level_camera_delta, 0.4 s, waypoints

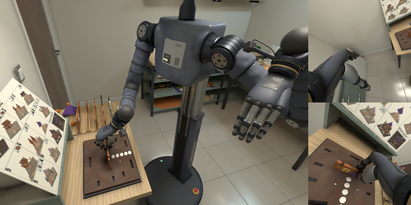R -210 641 585, 0 100 2, -98 0 -18, 2, tips 15 35 124, 24 50 126, 6 53 125, -10 43 56, -22 41 51. L 258 284 358, 0 100 0, 74 0 68, 96, tips 15 12 123, 21 -106 124, 4 -106 125, -13 -107 122, -28 -104 102. Base. Camera 731, 2 54 84, 100 -3 0

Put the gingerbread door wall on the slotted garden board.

R500506500500500500498t504515495i499496498m500495498r500500500l501500501 L500500500 B500500500
